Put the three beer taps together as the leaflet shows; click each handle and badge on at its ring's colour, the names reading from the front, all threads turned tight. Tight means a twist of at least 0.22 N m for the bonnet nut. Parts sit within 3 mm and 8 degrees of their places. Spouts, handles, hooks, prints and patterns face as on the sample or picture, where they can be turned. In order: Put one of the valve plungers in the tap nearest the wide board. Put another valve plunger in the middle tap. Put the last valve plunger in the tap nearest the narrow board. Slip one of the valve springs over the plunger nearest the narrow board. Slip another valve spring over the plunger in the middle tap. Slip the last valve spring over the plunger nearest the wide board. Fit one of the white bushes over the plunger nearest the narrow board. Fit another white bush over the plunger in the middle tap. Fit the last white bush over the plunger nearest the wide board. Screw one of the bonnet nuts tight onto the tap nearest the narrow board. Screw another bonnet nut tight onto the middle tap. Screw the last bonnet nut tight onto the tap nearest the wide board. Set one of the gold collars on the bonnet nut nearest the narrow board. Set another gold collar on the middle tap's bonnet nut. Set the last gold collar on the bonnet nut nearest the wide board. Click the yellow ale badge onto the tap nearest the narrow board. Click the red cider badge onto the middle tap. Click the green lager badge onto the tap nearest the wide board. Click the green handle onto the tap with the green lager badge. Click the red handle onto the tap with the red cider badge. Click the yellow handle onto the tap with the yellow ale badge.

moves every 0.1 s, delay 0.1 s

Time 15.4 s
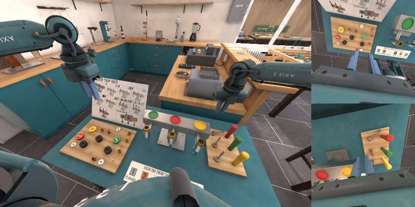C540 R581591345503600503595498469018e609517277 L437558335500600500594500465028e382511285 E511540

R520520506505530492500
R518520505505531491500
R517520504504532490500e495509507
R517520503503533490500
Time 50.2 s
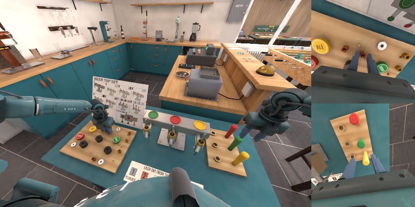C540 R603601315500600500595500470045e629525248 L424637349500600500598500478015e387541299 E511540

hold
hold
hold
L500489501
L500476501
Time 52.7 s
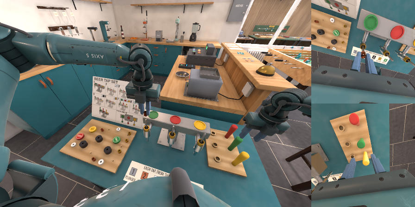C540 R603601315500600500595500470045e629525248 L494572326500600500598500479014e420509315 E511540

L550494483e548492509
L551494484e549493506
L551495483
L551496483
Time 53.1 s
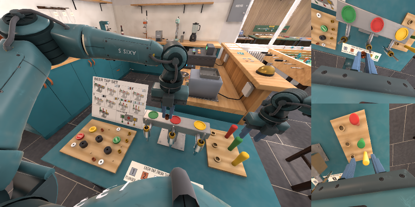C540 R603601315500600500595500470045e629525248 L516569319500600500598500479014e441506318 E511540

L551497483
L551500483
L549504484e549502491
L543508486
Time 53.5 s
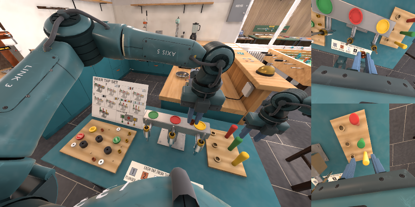C540 R603601315500600500595500470045e629525248 L535569312500600500598500478014e458506317 E511540

L530513491
L516516495
L505511499
hold
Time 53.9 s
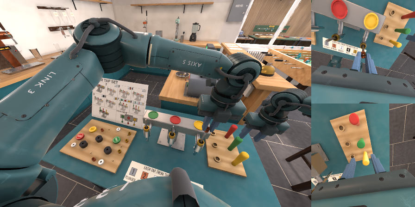C540 R603601315500600500595500470045e629525248 L546575309500600500598500479014e472510314 E511540

hold
hold
L500502499
L500504498
L500505498
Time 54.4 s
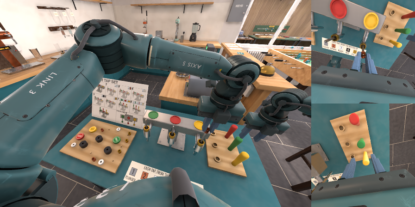C540 R603601315500600500595500470045e629525248 L546575308501600500598499478014e472510314 E511540

L500505500
L500507500
L500507500
L500505500
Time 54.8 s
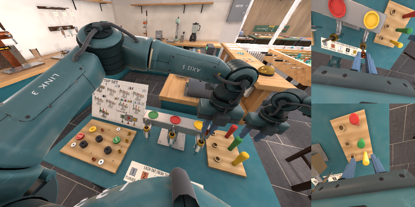C540 R603601315500600500595500470045e629525248 L546577308500600500598499478014e472511314 E511540

hold
hold
hold
L500510500
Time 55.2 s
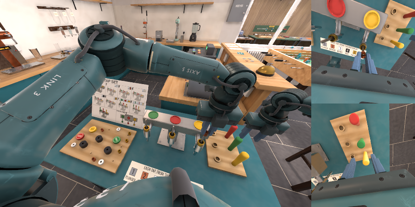C540 R603601315500600500595500470045e629525248 L546579308500600500598500478014e472512314 E511540

L500522500
L500529499
L500530500
L500523500
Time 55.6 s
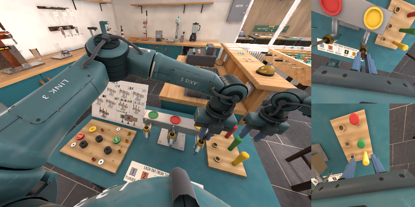C540 R603601315500600500595500470045e629525248 L546590308500600500598500478014e473517315 E511540

L500514500
L500507500
hold
L500500500
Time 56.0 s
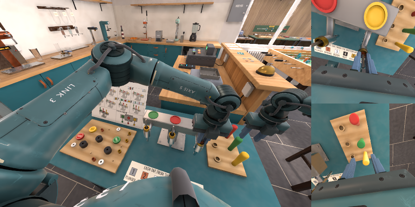C540 R603601315500600500595500470045e629525248 L546594308500600500598500478014e474519316 E511540

hold
L500499500500500500514
hold
L500500500
hold
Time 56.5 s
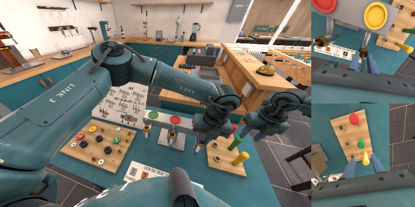C540 R603601315500600500595500470045e629525248 L546594308500600500598500478028e474519316 E511540

L500498500
L500487500
L499473501e496484497
L494460502e491476496
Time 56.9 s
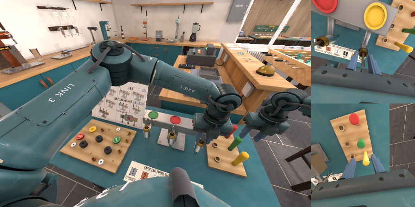C540 R603601315500600500595500470045e629525248 L546590308500600500598500478028e473516315 E511540

L488452504
L477457508
L466468512
L456484515
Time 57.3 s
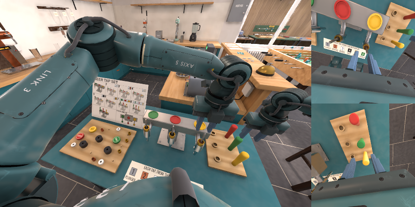C540 R603601315500600500595500470045e629525248 L539572311501600500598499478028e462506316 E511540

L450495517
L448503518
L447507518e449503502
L448509517e450503498
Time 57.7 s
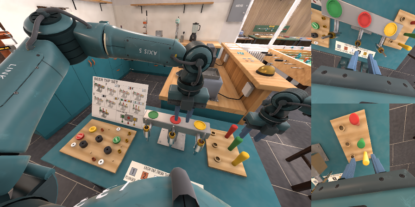C540 R603601315500600500595500470045e629525248 L518570318501600500598499478028e440507318 E511540

L447509518e450506495
L448508518e451508492
L447508518
L448508517
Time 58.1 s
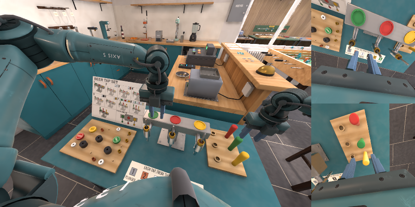C540 R603601315500600500595500470045e629525248 L495573326501600500598499478028e418510315 E511540

L448509517
L448509518
L448508518e462511479
L449508518e466510478
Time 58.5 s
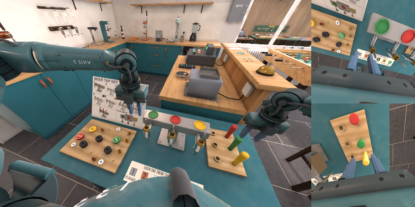C540 R603601315500600500595500470045e629525248 L472577333501600500598499478028e400516307 E511540

L449508518e468511477
L448508518
L448508518
L447509518
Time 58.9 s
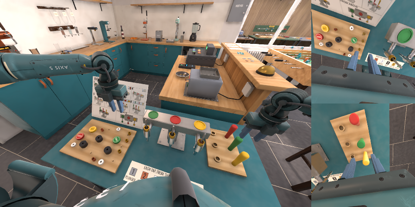C540 R603601315500600500595500470045e629525248 L450581341501600500598499478028e387522297 E511540

L448509518
L449511518
L450516517e488508485
L455526516
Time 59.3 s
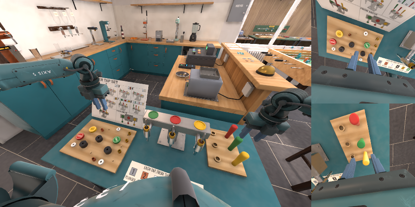C540 R603601315500600500595500470045e629525248 L428585348501600499598499478028e380527290 E511540

L462535514
L473545509
L483550505
L492554502
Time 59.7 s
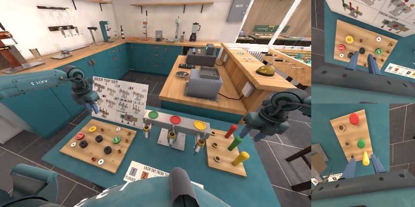C540 R603601315500600500595500470045e629525248 L413602353500600499598499478028e379532289 E511540

L498553501e506510509
L500546500e507508510
L501533500
L501518500
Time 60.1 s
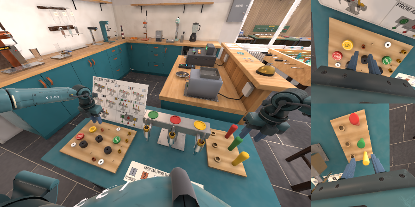C540 R603601315500600500595500470045e629525248 L411623354500600499598500478028e382536294 E511540

L500506500
hold
hold
L501507500
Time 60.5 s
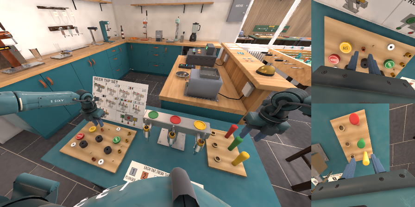C540 R603601315500600500595500470045e629525248 L412625354500600500598500478028e382537294 E511540

L501515499
L501520499
L500520500
L500517500
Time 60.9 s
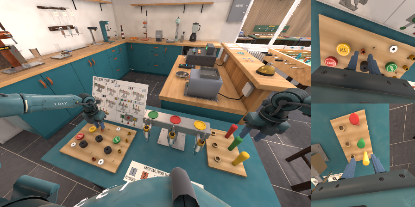C540 R603601315500600500595500470045e629525248 L412633354500600499598500478028e384539296 E511540

L501513499
L500507500
hold
hold
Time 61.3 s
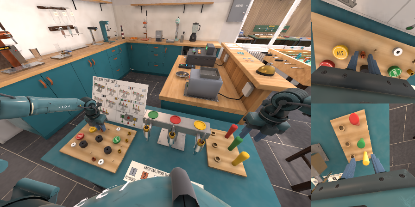C540 R603601315500600500595500470045e629525248 L412637354500600499598500478028e385541297 E511540

L501500500501500500472
hold
hold
hold
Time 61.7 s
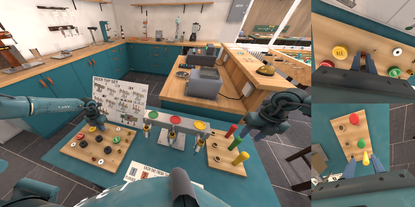C540 R603601315500600500595500470045e629525248 L412637354500600500598500478015e385541297 E511540

hold
hold
L499488500
L500475500
L505461498
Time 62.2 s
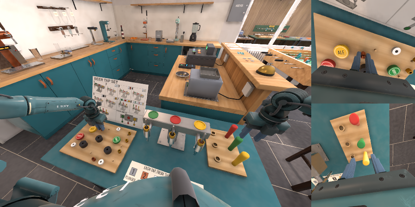C540 R603601315500600500595500470045e629525248 L412631354500600500598500479015e383539295 E511540

L511454497e493484490
Re501502500 L517452494e496483491
L523454492499500500500
L530458490
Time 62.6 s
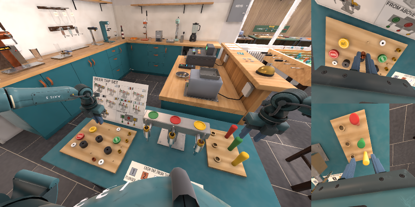C540 R603601315500600500595500470045e629525248 L417614352500600501598500478015e381534292 E511540

L535460489
L538465487
L540468486
L542471485
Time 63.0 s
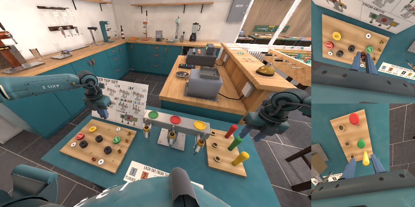C540 R603601315500600500595500470045e629525248 L435596346500600500598500479015e383528294 E511540

L544474485e516484516
L546477485e518482517
L546478484e522484519
L546479484e524485519
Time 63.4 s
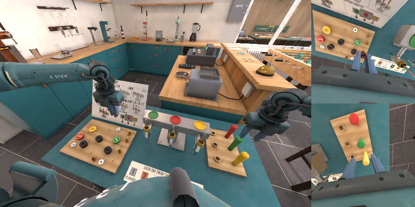C540 R603601315500600500595500470045e629525248 L454585339500600500598500479015e390521301 E511540

L546480484e528483519
L546480484
L547480484
L548481484
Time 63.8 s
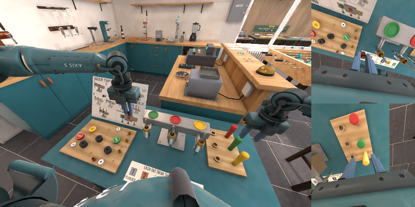C540 R603601315500600500595500470045e629525247 L472577333500600500598500479015e400516307 E511540

L548482484
L547483484e541483512
L548484484e544483510
L549488484e545487509
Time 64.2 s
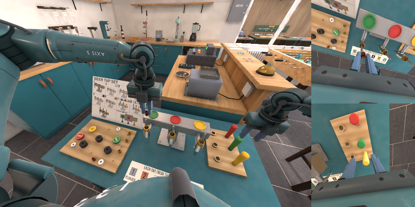C540 R603601315500600500595500470045e629525247 L495569325500600500598500479015e421507315 E511540

L549492483e546490507
L545500484
L537508487
L524516492
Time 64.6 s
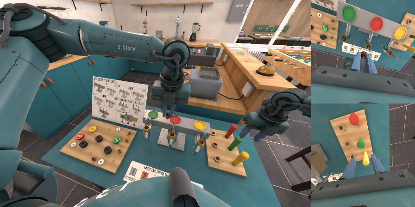C540 R603601315500600500595500470045e629525248 L514569318500600500598500479015e440505317 E511540

L512520496
L503514499
L500505500
hold
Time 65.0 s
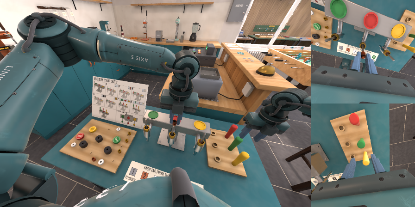C540 R603601315500600500595500470045e629525248 L517574317500600500598500478015e443508318 E511540

hold
L499503501
L499506501
L500507500
L500505500
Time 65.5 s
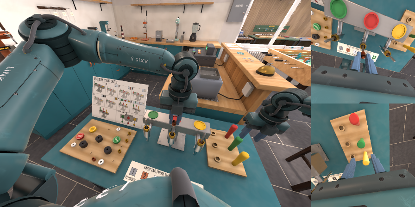C540 R603601315500600500595500470045e629525247 L517576318500600500598500479015e443509319 E511540

L500506500
L500507500
hold
hold
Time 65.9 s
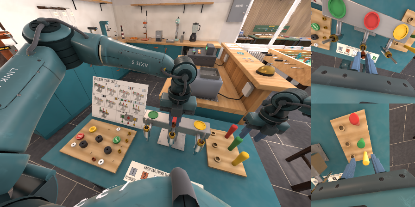C540 R603601315500600500595500470045e629525247 L517578318500600500598500478015e443510319 E511540

L500500500
hold
L500502500
L500511500
L500521499e505506502
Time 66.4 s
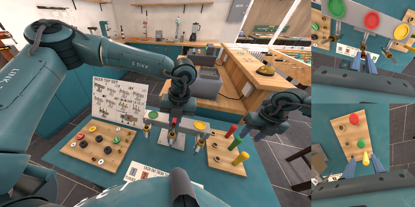C540 R603601315500600500595500470045e629525248 L517580318500600500598500478015e444511320 E511540

L500528499
L500529500
L500524500
L500515500
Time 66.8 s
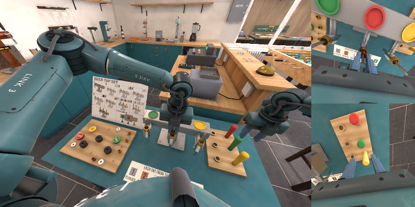C540 R603601315500600500595500470045e629525247 L517592318500600500598500478015e446515321 E511540

L500507500
hold
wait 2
L500499500499500500513
hold
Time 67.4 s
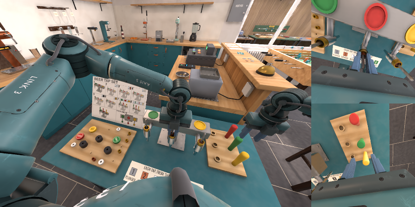C540 R603601315500600500595500470045e629525247 L517594318500600500598500478015e446516321 E511540

L500500500
hold
L500494500
L500482500500499500500
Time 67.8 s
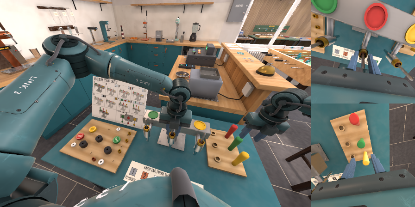C540 R603601315500600500595500470045e629525247 L517593318500600499598500478028e446516321 E511540

L498468500500497500500
L493457500500496501500
L485458499499495501500
L475468498499495500500e473482491
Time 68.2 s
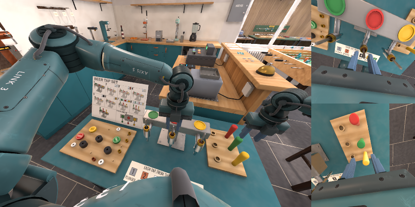C540 R603601315500600500595500470045e629525247 L515579317500600500598500483028e440509319 E511540

L465484497498494500500
L455499496498493500500
L451511495498492501500
L450518495498491501500
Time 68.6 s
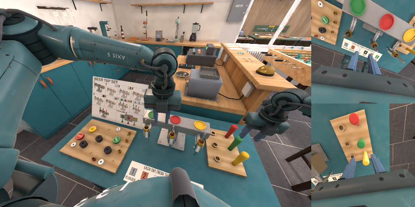C540 R603601315500600500595500470045e629525247 L499574316501600497600499492028e422508315 E511540

L450521495498491501500e452510485
L452521495498491500500
L452520495498490500500
L451521495498489500500
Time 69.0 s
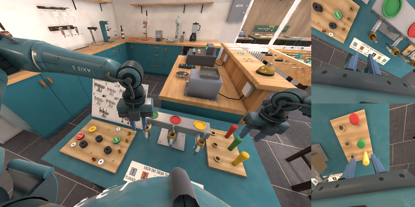C540 R603601315500600500595500470045e629525247 L478582314501600495600499506028e402514308 E511540

L451521495498490501500
L451521495497490501500
L452521495498490500500e460521461
L452521495498491500500
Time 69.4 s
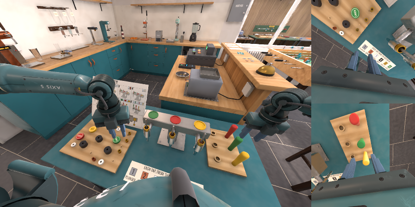C540 R603601315500600500595500470045e629525247 L457592312502600491598500522028e383524293 E511540

L452520496498491500500
L452521496498491500500
L454524496499491500500
L455529496499492500500
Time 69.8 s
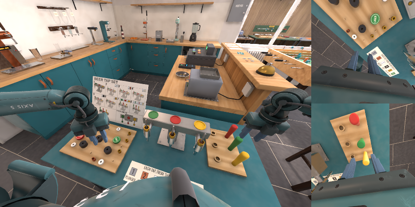C540 R603601315500600500595500470045e629525247 L436601310505599489594499535028e371535273 E511540

L461535497499493500500
L469541498499494500500
L479541498499495500500
L489535499499496500500
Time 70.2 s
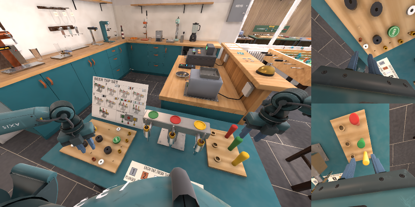C540 R603601315500600500595500470045e629525247 L421617309506599488590500544028e368539264 E511540

L497524500
L500510500
hold
hold
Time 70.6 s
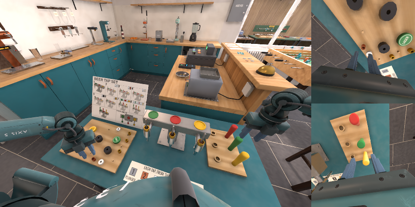C540 R603601315500600500595500470045e629525247 L419625308507599487589500546028e369539266 E511540

hold
L500507500
L500515500
L500520500
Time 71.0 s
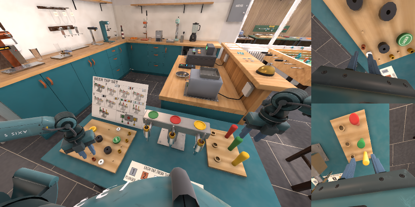C540 R603601315500600500595500470045e629525247 L419627308507599487589500546028e369539268 E511540

L500521500
L500518500
L500513500e503503505
L500507500e501503501
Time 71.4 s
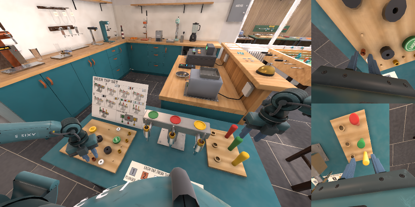C540 R603601315500600500595500470045e629526247 L419635308507599487589500546028e370539272 E511540

Le501502499
hold
L500500500500499500472
hold
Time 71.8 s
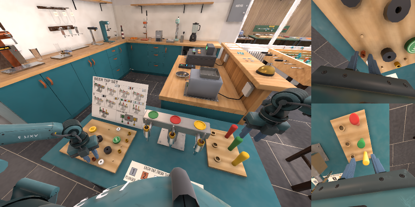C540 R603601315500600500595500470045e629525247 L419636308507599487589500546028e370540272 E511540

L500500500500500500500
hold
hold
hold
L501488500
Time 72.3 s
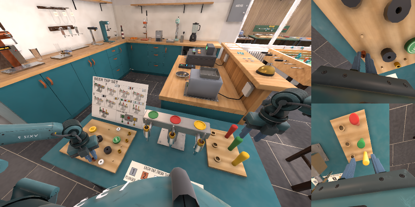C540 R603601315500600500595500470045e629525247 L419636308507599487588500547014e370540272 E511540

L502474501
L508461502
L516454504
L526454507
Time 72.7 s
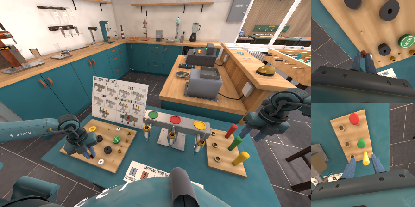C540 R603601315500600500595500470045e629525248 L421624309507599488588500547014e369539267 E511540

L533457509
L538462510
L542466511
L544468511500500500500
